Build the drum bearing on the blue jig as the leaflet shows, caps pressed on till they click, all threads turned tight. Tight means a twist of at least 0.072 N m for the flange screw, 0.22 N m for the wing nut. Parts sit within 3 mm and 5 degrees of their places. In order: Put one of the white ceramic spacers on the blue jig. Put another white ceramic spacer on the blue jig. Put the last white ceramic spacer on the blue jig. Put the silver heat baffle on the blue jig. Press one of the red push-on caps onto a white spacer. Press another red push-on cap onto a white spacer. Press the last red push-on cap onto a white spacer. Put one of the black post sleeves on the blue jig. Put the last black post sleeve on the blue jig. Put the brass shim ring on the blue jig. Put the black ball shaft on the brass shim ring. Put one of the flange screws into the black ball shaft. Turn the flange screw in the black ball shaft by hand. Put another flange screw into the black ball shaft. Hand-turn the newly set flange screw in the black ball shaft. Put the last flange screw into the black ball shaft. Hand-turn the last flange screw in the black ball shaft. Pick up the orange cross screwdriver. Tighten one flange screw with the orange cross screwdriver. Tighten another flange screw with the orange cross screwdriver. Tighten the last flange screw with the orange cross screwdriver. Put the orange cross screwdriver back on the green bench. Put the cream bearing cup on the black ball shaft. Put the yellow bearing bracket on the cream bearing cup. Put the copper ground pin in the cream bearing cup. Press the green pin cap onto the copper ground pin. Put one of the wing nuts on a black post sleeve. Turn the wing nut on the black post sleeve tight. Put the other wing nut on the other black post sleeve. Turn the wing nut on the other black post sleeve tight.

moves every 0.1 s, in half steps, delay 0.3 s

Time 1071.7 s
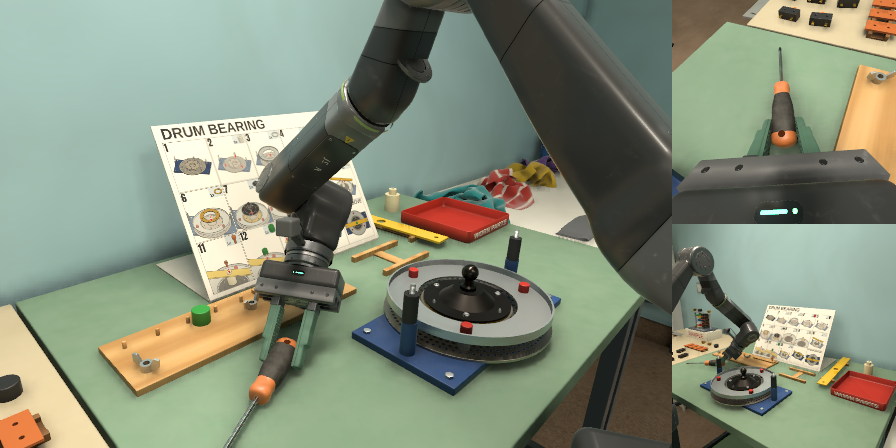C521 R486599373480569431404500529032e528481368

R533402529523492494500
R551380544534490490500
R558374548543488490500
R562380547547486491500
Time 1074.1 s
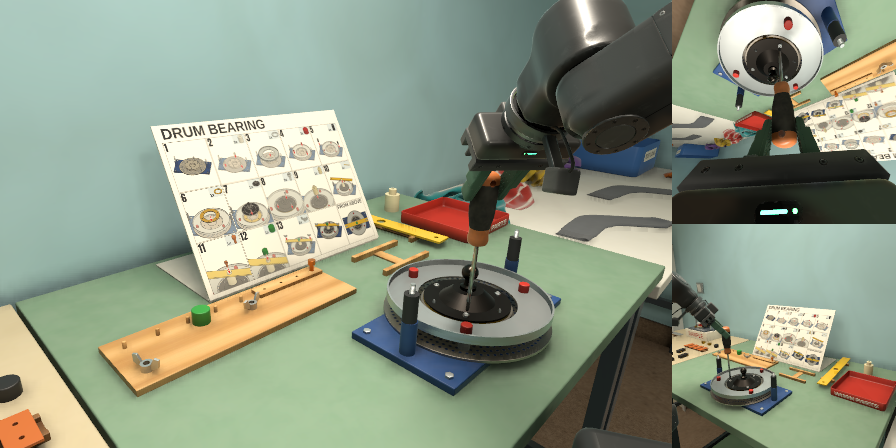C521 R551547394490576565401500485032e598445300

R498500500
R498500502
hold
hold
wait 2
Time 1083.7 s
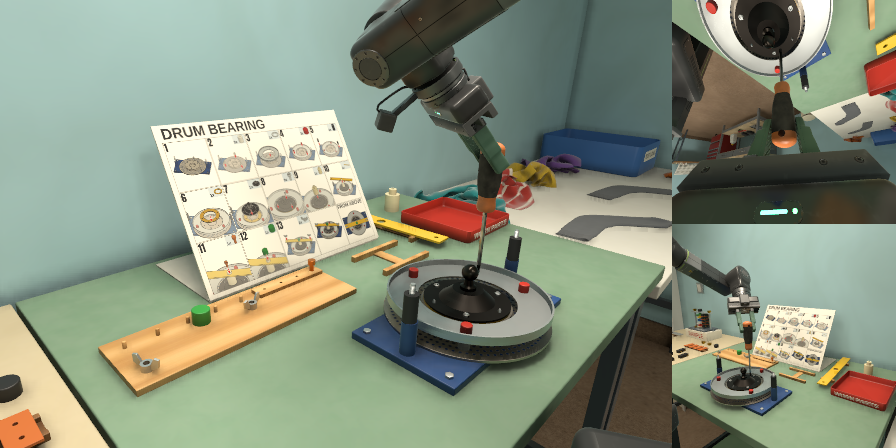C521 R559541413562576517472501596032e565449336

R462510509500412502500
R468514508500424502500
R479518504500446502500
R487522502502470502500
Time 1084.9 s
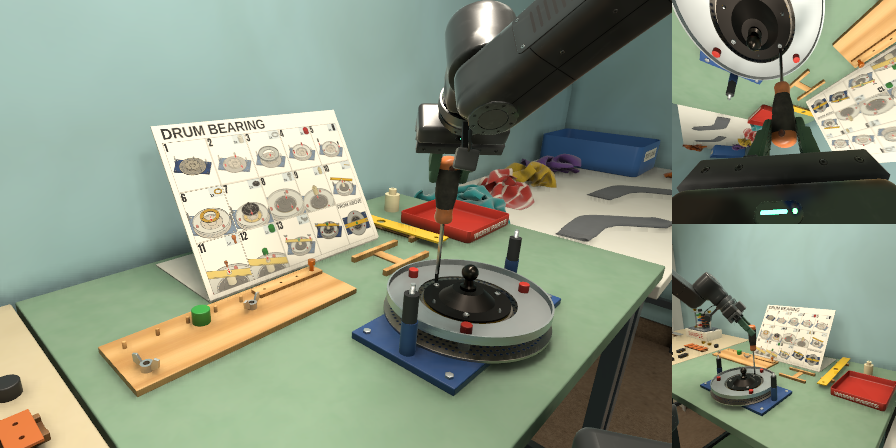C521 R545547417507576564400501509032e579445321

hold
R500498498
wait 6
R501500496
R499502494498500500500
R499502496
R498504498
R500506498
R500506498500504500500
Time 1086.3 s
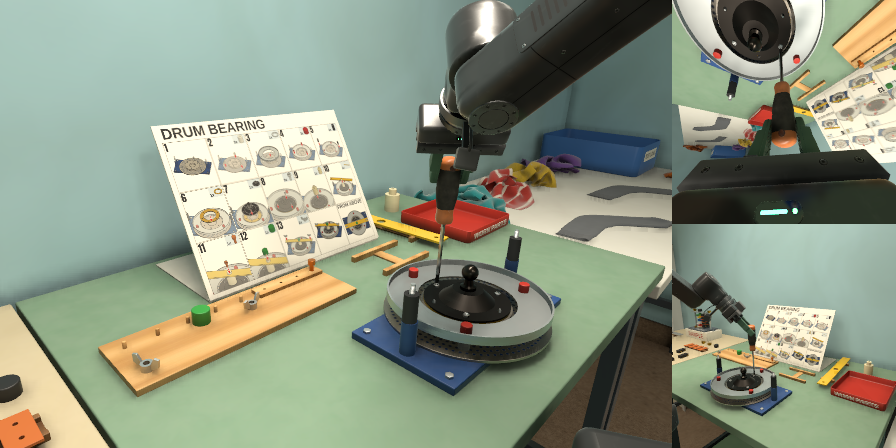C521 R545547417507577564400501509032e579445321

R502504498500522500500
R502504498500542500500
R502504500500558500500
R504504499500568500500
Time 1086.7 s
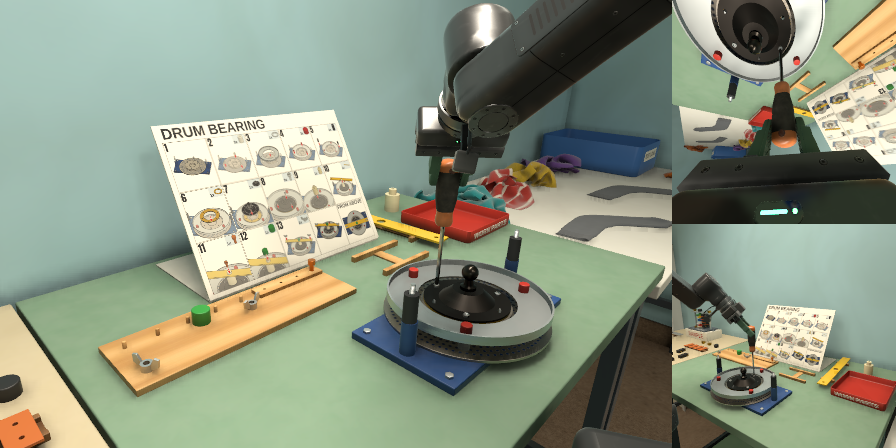C521 R545548416508577564401501511032e579445321

R504504499500572500500
R505504497500574500500
R505502497500574500500
R505502497500572500500
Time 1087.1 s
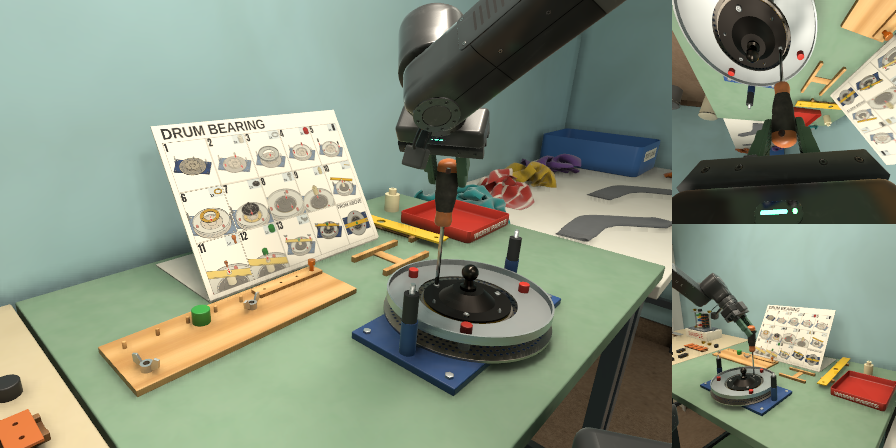C521 R545548416532577555413501549032e570447328

R505502495502572500500
R505502495502574500500
R505502495502574498500
R503502494502574498500
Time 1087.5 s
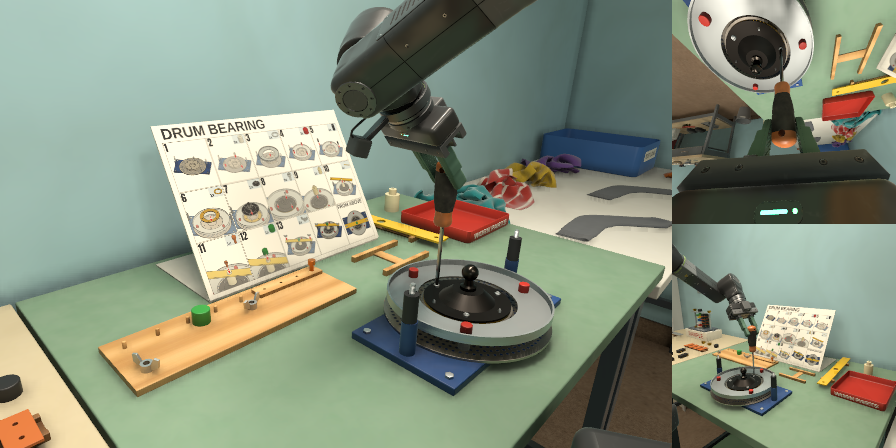C521 R546548416556577530451502587032e558452338

R503502493502576498500
R503502493502576498500
R502502492502576498500
R501502494502572498500
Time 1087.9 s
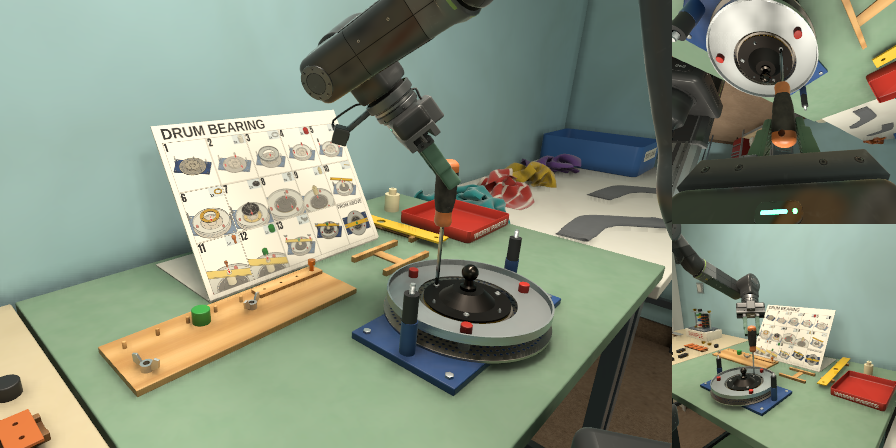C521 R546548415564577496503502600032e551458350

R501502494500546498500
R503502496500520498500
hold
hold
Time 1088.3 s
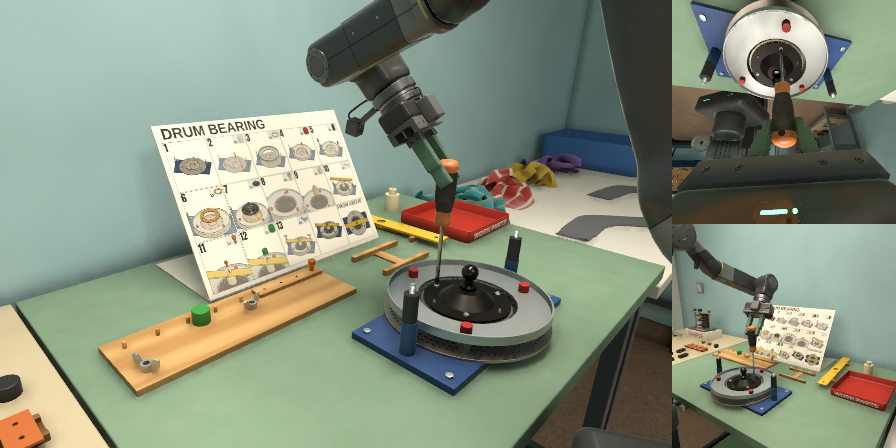C521 R546548415553577465553502585032e551463360

R503498496500496498500
R503492494502484500500
R502480480505480505500
R499468461508478512500
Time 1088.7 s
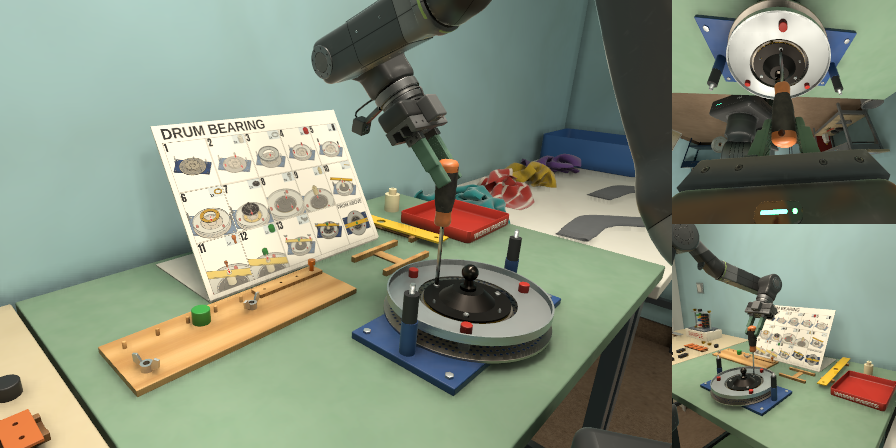C521 R546548415551577461559502581032e551464362

R496474434512466525500
R492486413515452538500
R493500411514444545500
R491514421507442548500
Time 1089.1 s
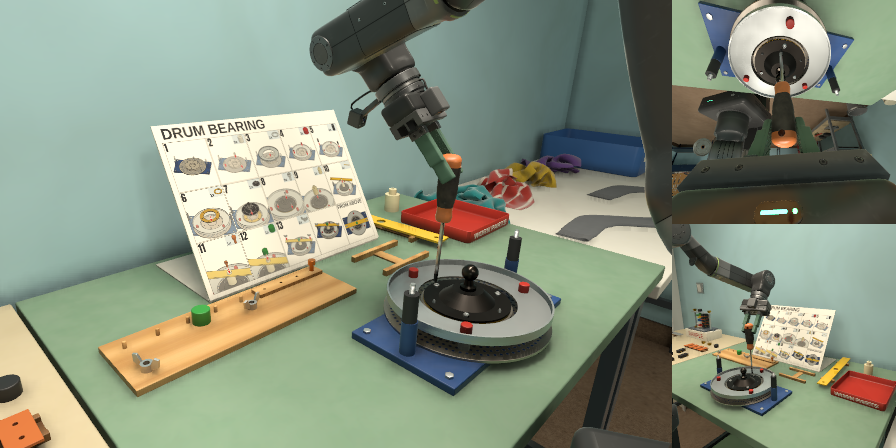C521 R546545411552580471547501588032e554459354

R485526438501442549500
R479534451497444548500
R468544463493444548500
R456552473489442547500
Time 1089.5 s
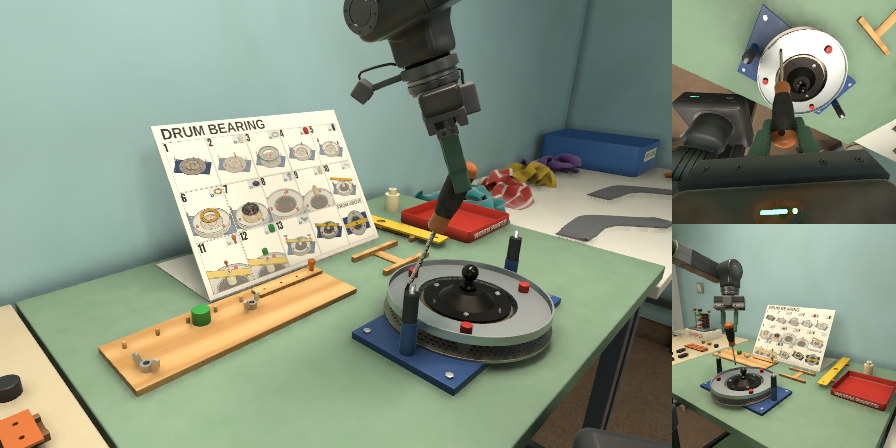C521 R544545393530595496508502600032e571446327

R440560482481442545500
R427566488475442544500
R410572489472442541500
R397578486469442537500
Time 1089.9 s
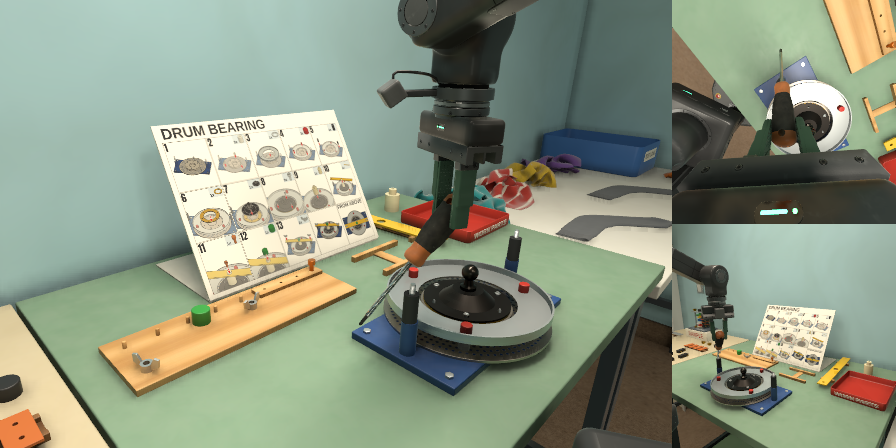C521 R537555384496600497464501593032e579445320

R381586481463444532500
R373590474460444529500
R374592468461448525500
R386586466466456518500
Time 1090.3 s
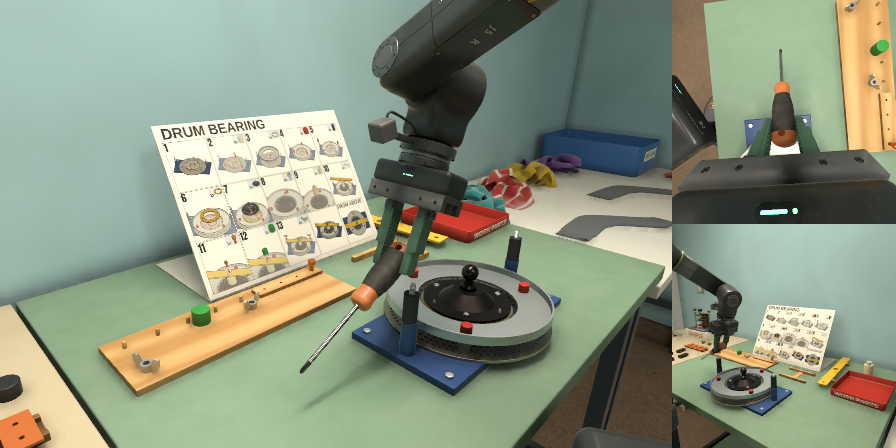C521 R518570381473592470427501568032e564450340

R422570473477472512500
R459550482487486506500
R485530491
R496518497
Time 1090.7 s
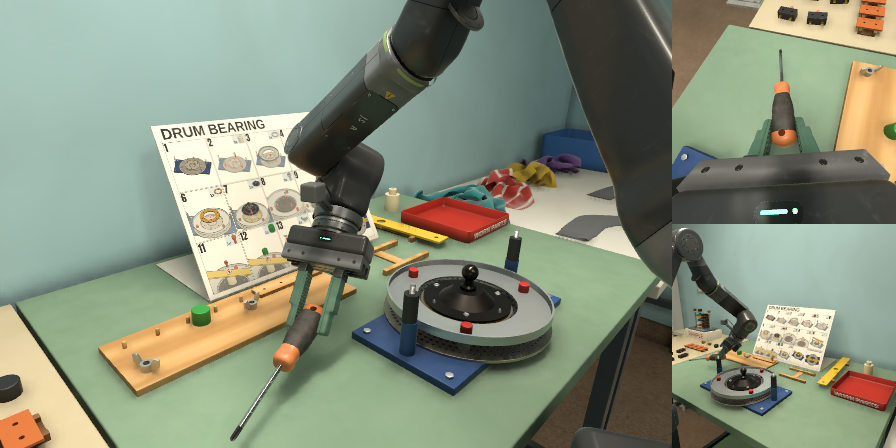C521 R492590375477574437406501535032e536472363

R500508498
R500502498500500500500
R500500498
hold
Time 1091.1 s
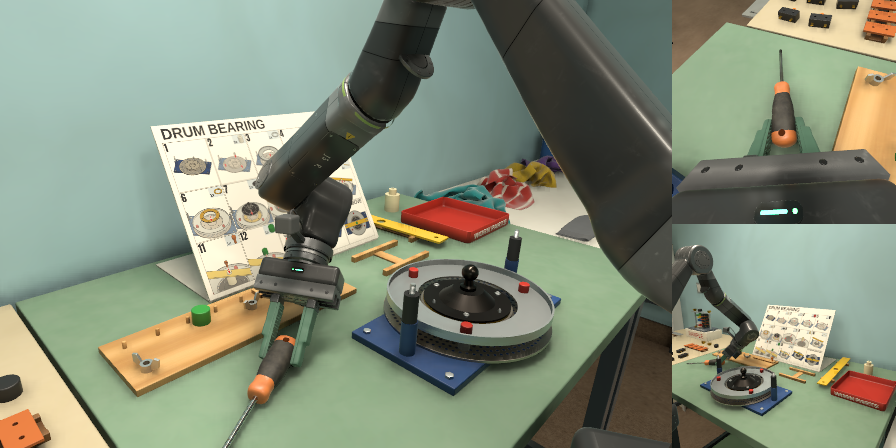C521 R486598373479570431404500529032e529481367

R500500498500500500514
hold
hold
hold
hold
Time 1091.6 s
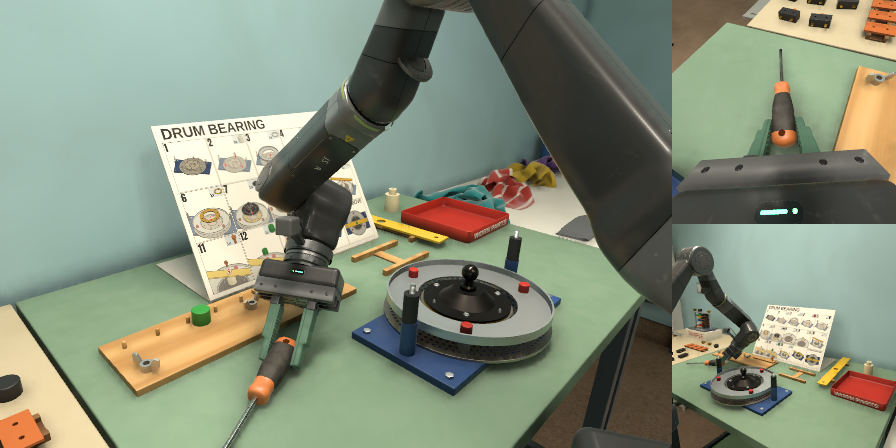C521 R486598373480569431404500529032e528481368

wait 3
R502498498502500500503
R502498498511500498500
R501498496522500494500
R499496494530500492500
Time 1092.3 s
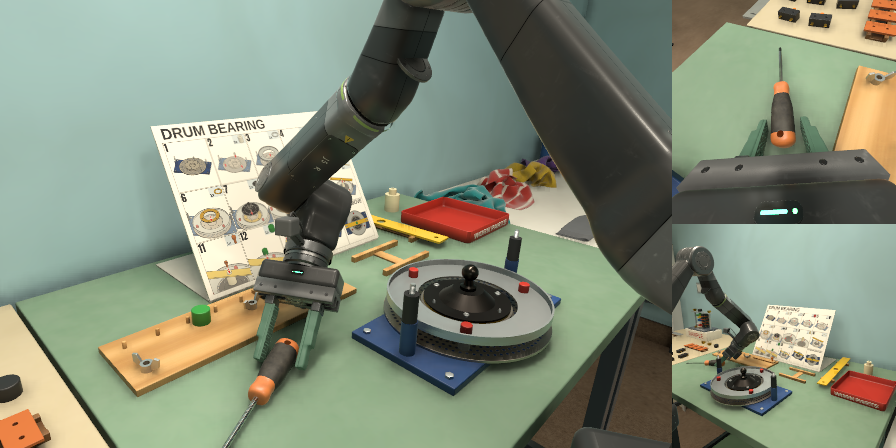C521 R486598373479569431404500529046e528481368

R501496496537500489500
R503498496543500486500
R501498496550500485500
R501496496552500484500
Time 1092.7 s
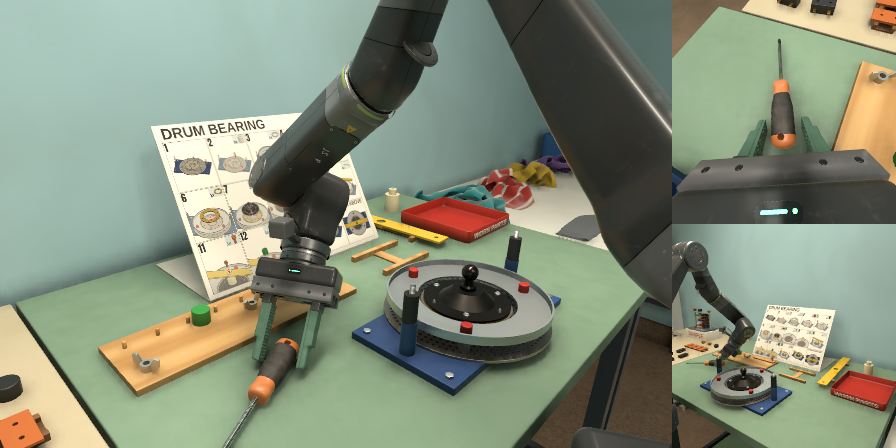C521 R486598373482579441404500529049e529476361

R502496498554500484500
R502496498556500484500
R500496498556500484500
R500496498554498484500
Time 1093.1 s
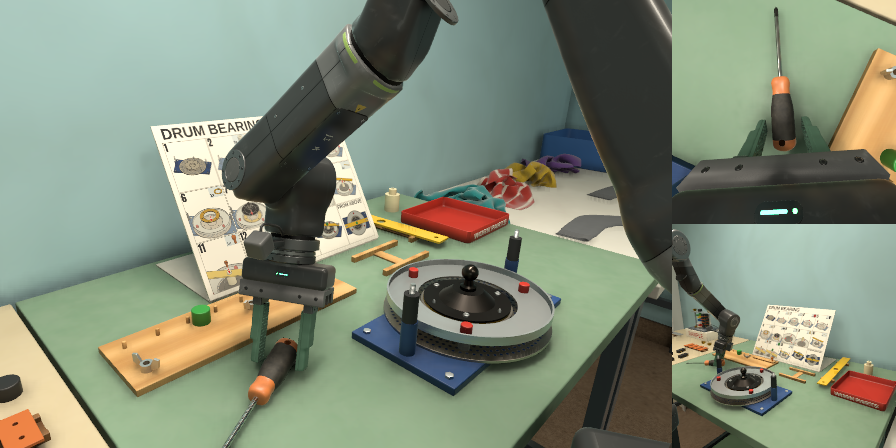C521 R486598372492596473404501529049e530468346

R500496498552498485500
R502498498547500489500
R502498498541500489500
R500496500534500490500
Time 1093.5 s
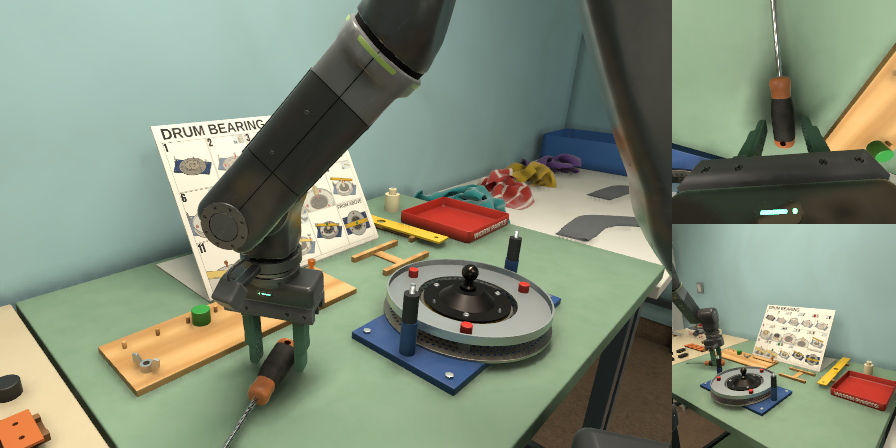C521 R486597372505599513404501528049e527465332

R500496500526500493500
R500498500515500497500
hold
hold
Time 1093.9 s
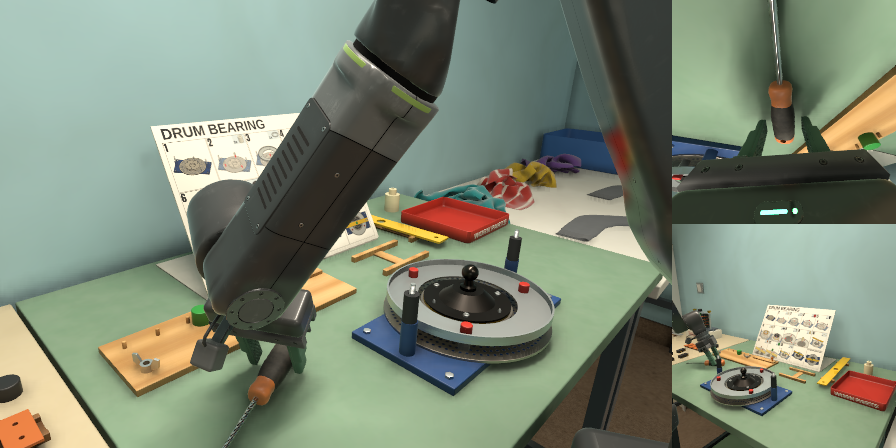C521 R486597372513590542404500528049e522467325

hold
hold
R504498499
hold
R504500501
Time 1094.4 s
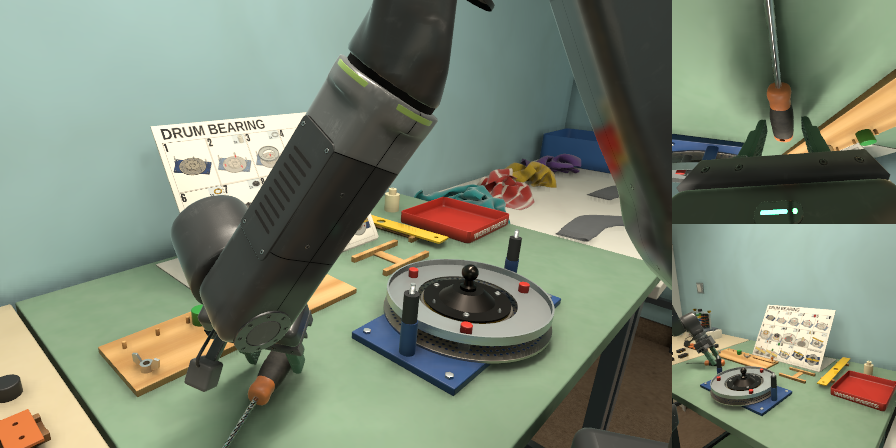C521 R485596372514586548404500528049e520468324

hold
hold
hold
hold
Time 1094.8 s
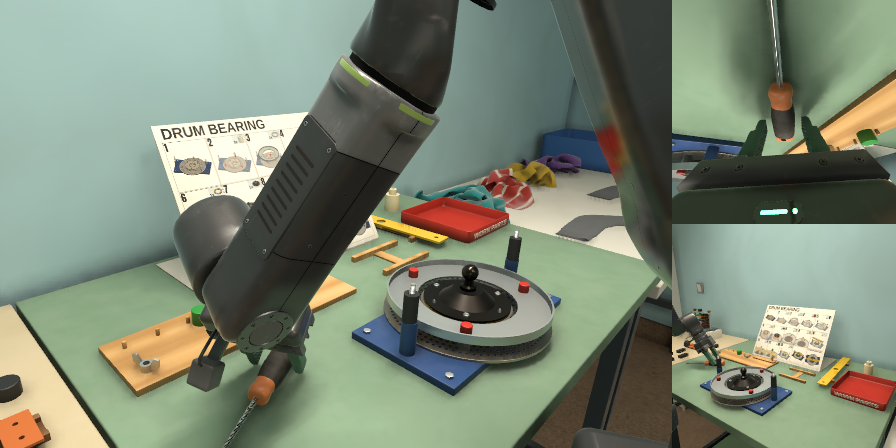C521 R486597372514587548404500528049e521468324

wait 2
R502506498500504500500
R502512498500506500500
R502512498
R502506498500500500460
R502502498500500500460
R502500498500500500460
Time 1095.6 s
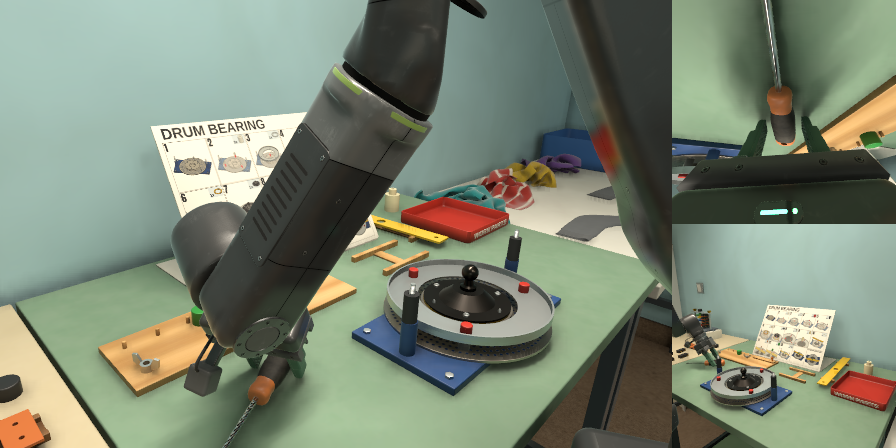C521 R486598372516587548405500531049e519469324

hold
R502498500500500500461
hold
R498494500
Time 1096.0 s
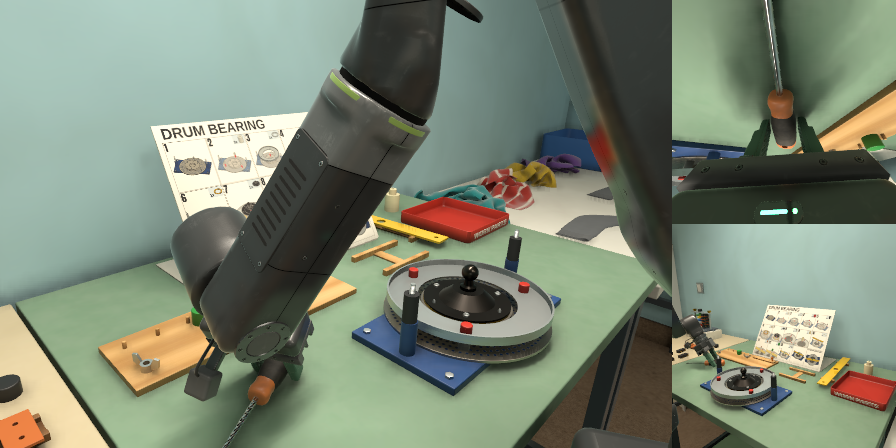C521 R486599372516586548405500531033e518470324

R487472504
R471450511500498502500
R438442527500484502500
R407448541500466500500
R386460551500446500500
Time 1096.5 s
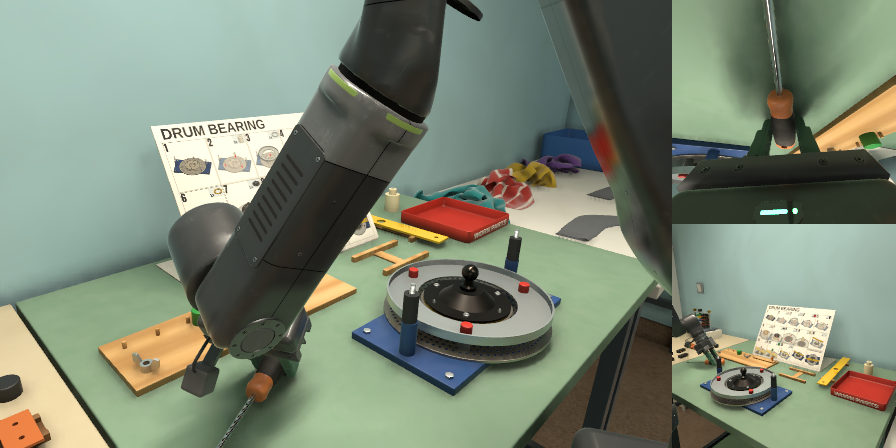C521 R485597372516586548405500531032e519469324

R383472557500430500500
R384480563500420500500
R385486568500418502500
R390490573502428502500
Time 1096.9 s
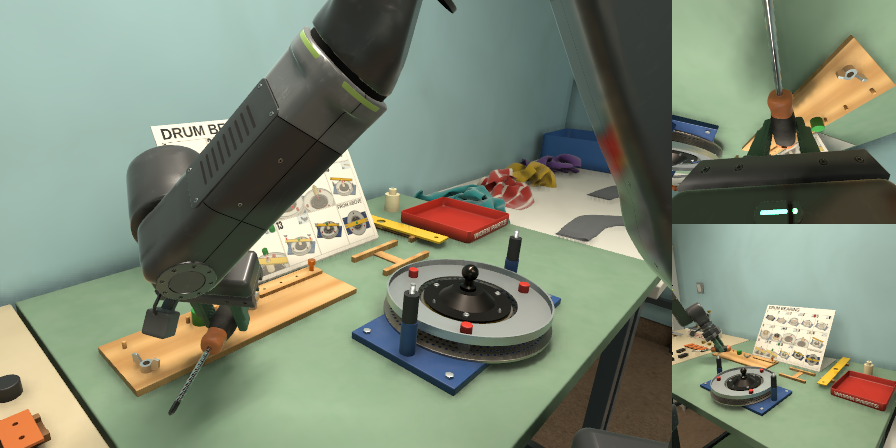C521 R466586380504587549400500507032e521468326

R395494578502442502500
R403498583500464502500
R410504589500484502500
R417510592
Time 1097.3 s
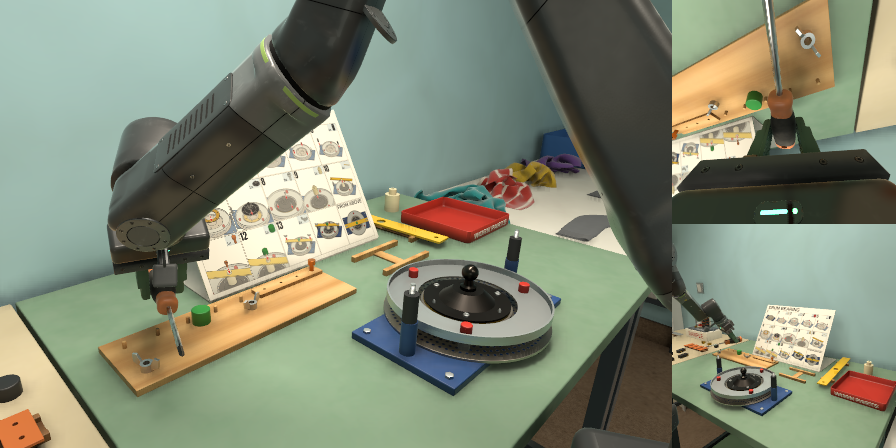C521 R441583395476587544413501451032e516474335

R423520593
R435536585
R450552572
R473552544
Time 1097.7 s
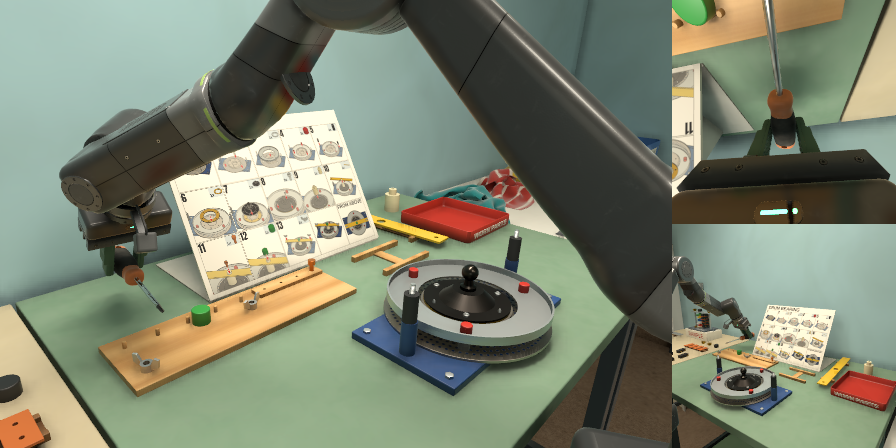C521 R420584414469587539422500437032e506490346

R491546517
R500530502
R502518498500498500500
R502508498
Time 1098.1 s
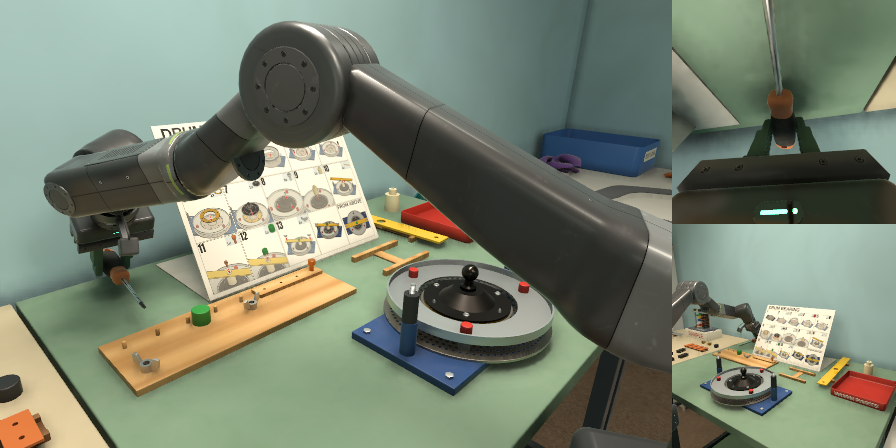C521 R409594430469587539422500437032e497512355

R502502498500500500500
hold
hold
hold
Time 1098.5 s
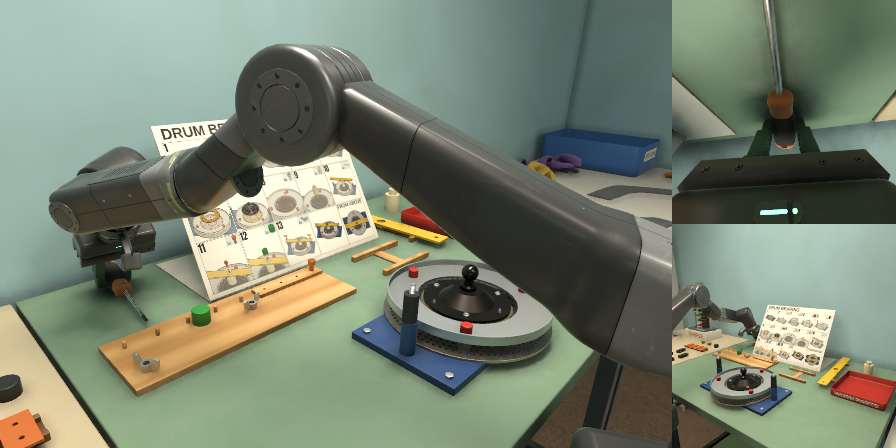C521 R408599430468587539423500436032e496515356

hold
R501496496
hold
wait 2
R502498498500500500515
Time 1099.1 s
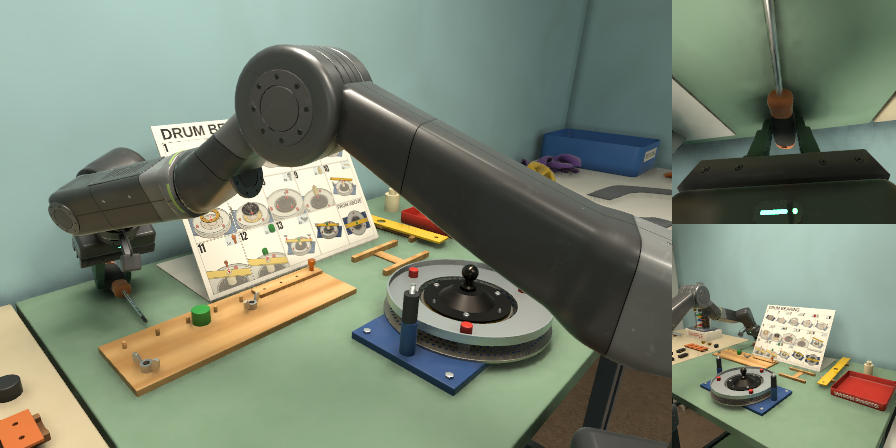C521 R408599430468587539423500437032e496515356

hold
hold
hold
R503482496
R505456493
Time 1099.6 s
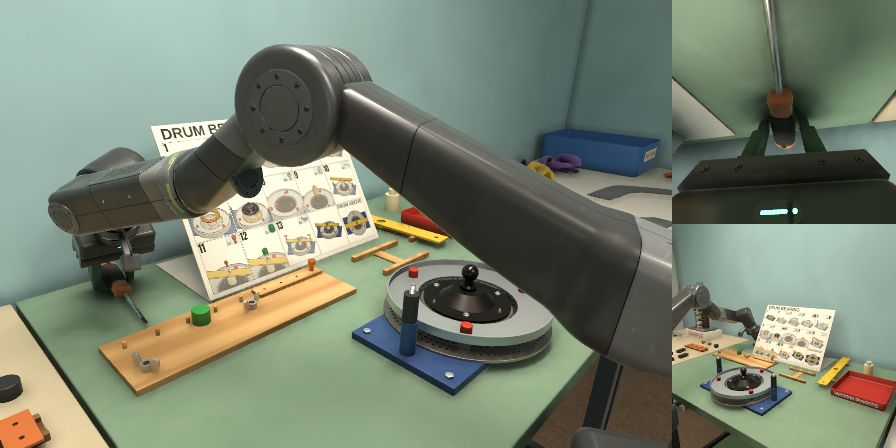C521 R408599430468587539423500437047e496515356

R519434477
R540424453
R560430432
R577446419496500497500
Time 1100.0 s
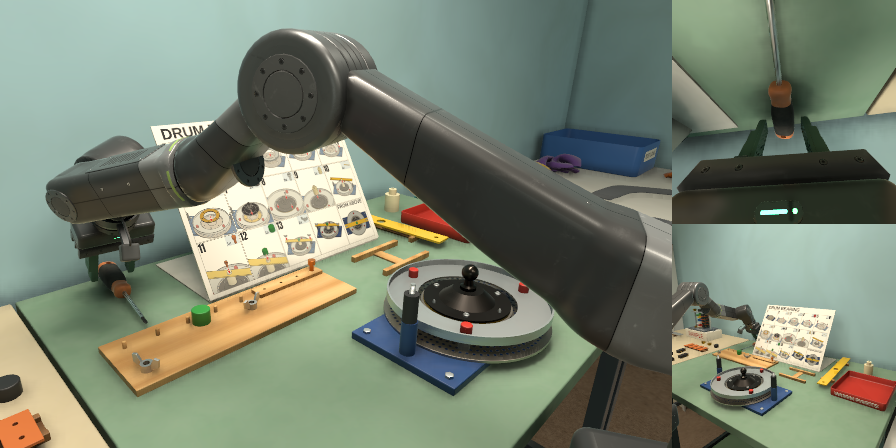C521 R409593429468587539423500437047e497512355

R588464415488494490500
R597472417477480479500
R605478422472462468500
R614478428469444459500
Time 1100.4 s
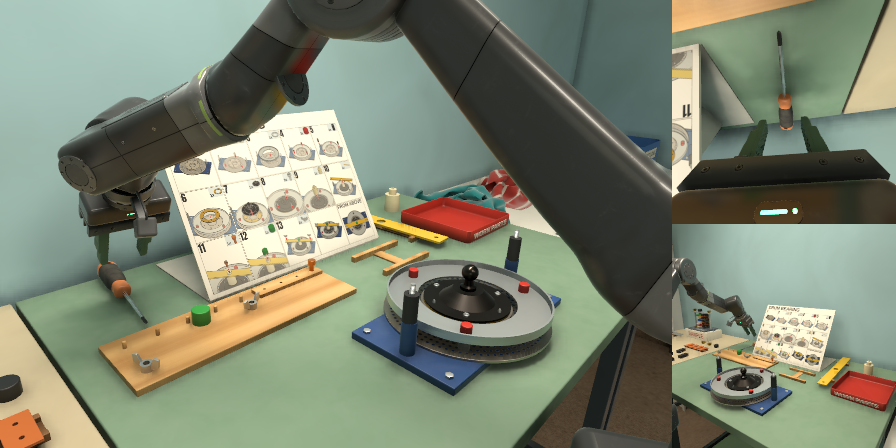C521 R423580414469588537423500436047e507489347

R617478441471436458500
R613478461479442463500
R596480478487458473500
R573484490493478484500
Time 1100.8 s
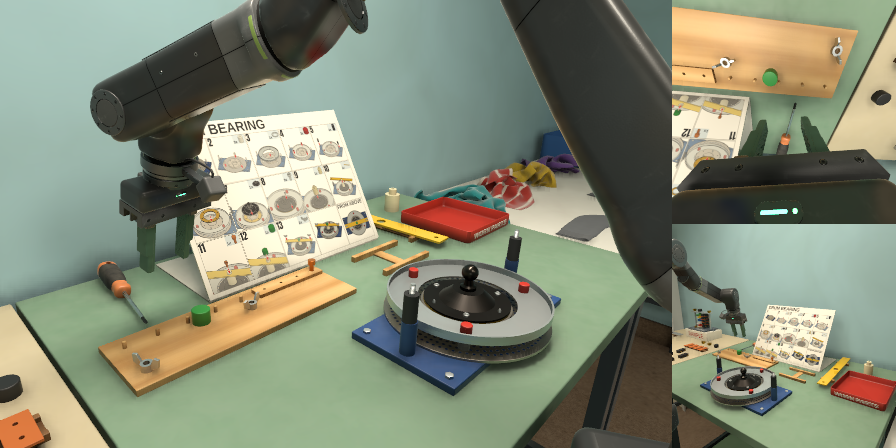C521 R446575398484598511448501415047e519474343

R544488496495490493500
R518494499
R504498499500500498500
R502500498
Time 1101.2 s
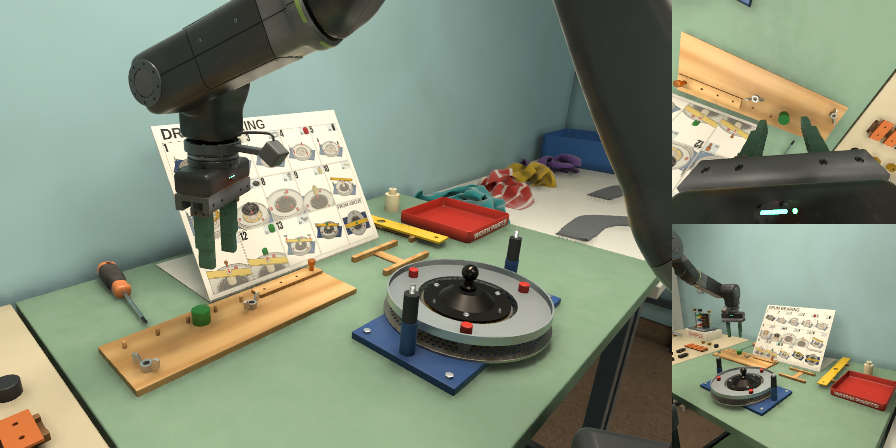C521 R465571394499600501472500404047e528467342

hold
B500500497
B500500486
B500500472
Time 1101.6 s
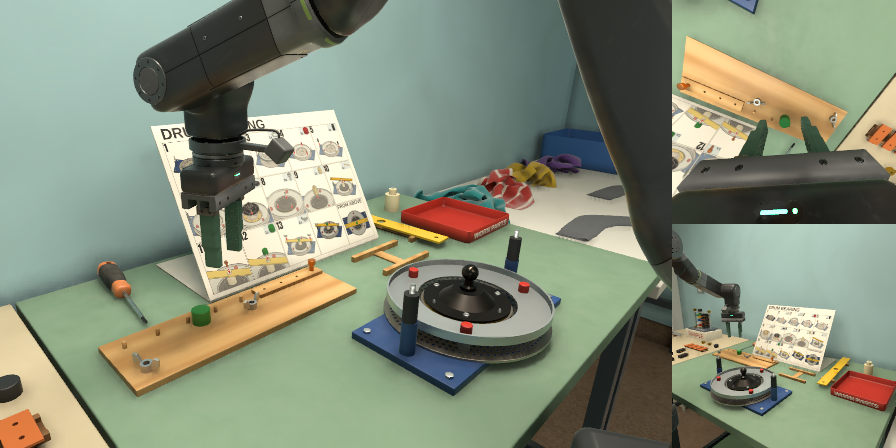C521 R466571394500600500473500404047e529467342

B500500458
B500500446
B500500437
B500500431
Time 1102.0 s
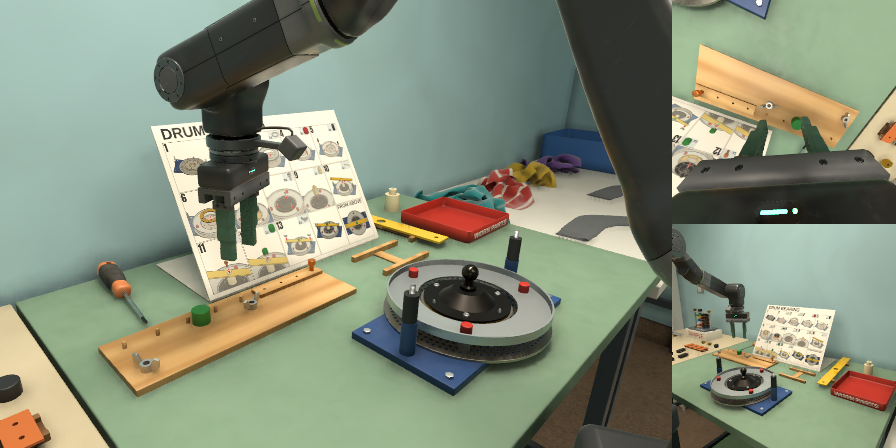C521 R471571402500600500467500406047e530467345

B500500429
B500500429
B500500433
B500500440
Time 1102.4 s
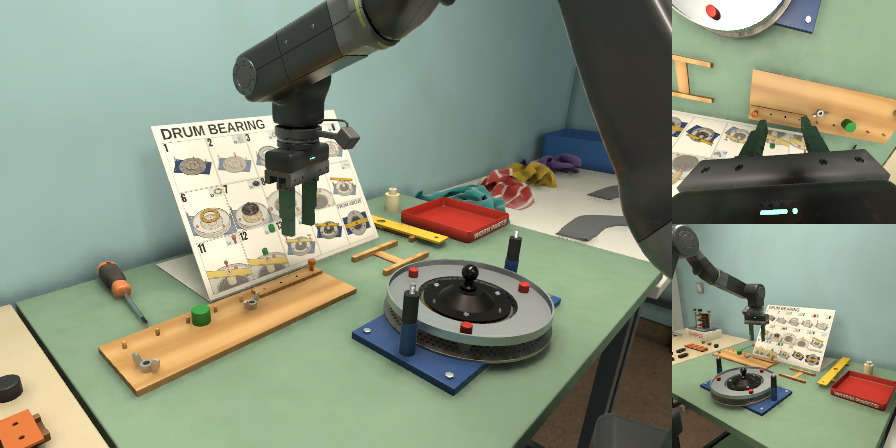C521 R492571426500600500449500414047e538467358

B500500451
B500500463
B500500477
B500499491
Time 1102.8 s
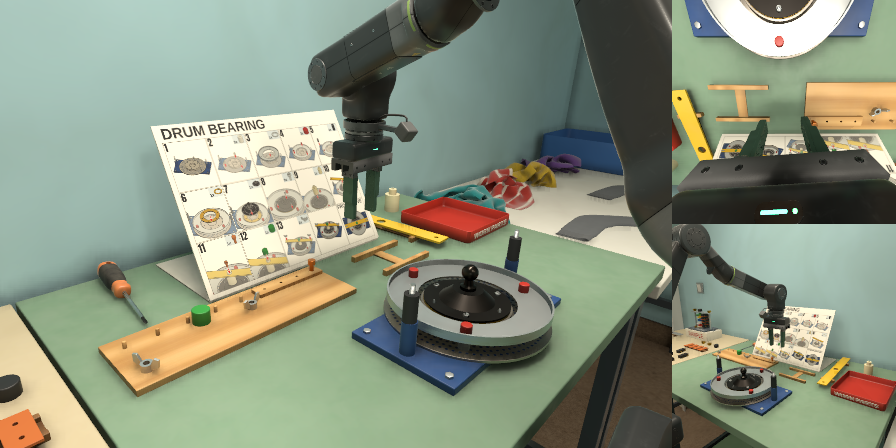C521 R517571445500600500433500425047e550467370

B501493499
B502482501
B504470501
B506460501
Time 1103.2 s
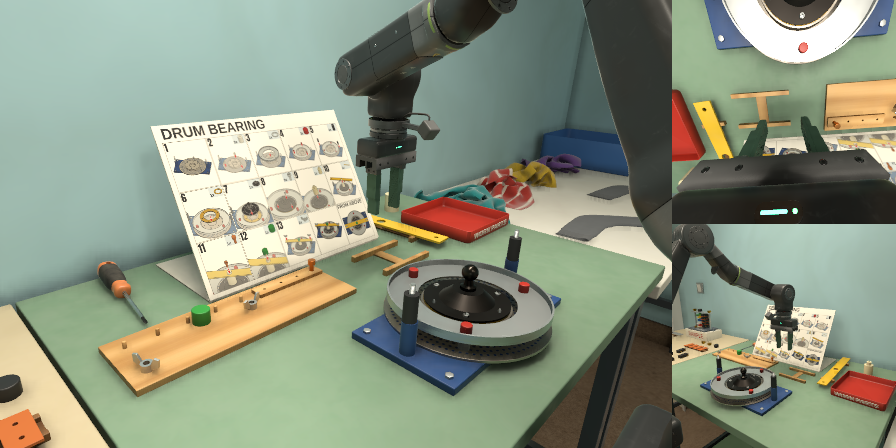C521 R526571449500600500429500429047e555467374

B507451501
B507444501
B508439501
B508436500
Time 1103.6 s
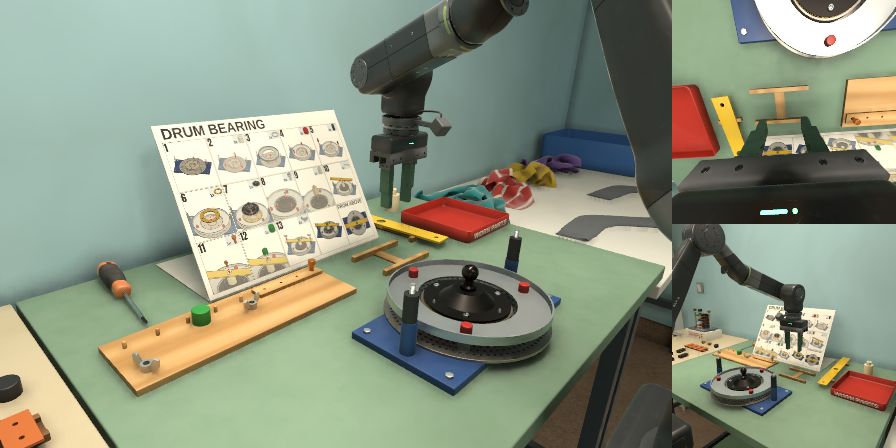C521 R534571461500600500429500429047e562467383

B508436500
B508438501
B508443501
B507449501
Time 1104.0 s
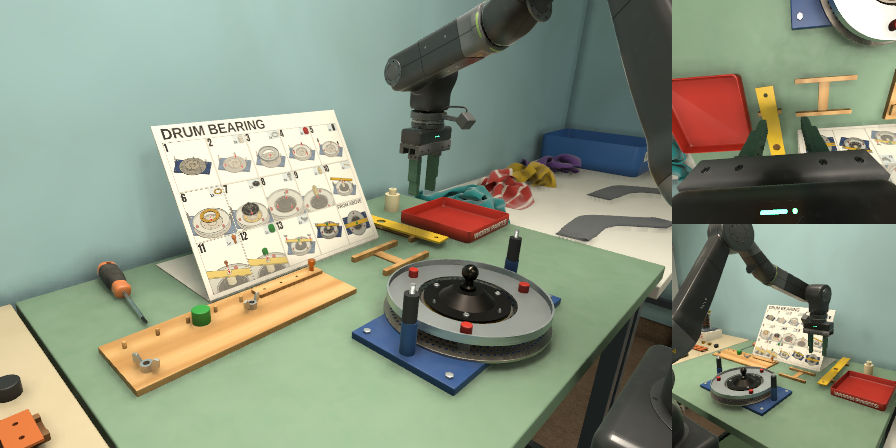C521 R551571482500600500429500429047e578467404

B505458500
B504467500
B503478500
B502490501
